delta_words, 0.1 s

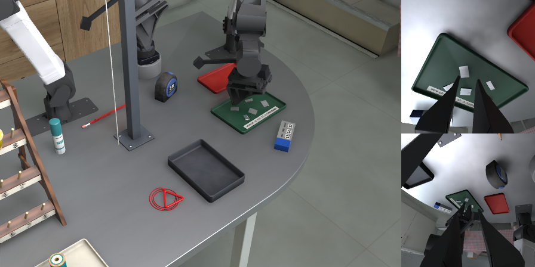R -108 653 1042, 48 88 -2, -40 23 89, 30. L 131 830 1067, 17 98 -2, 40 -5 92, 26. Camera 866, 3 67 74, 100 -4 0

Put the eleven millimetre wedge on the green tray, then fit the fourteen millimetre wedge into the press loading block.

R right 0 L left 1 down 2 tipnear 2 ccw 4 tipright 5 close 1
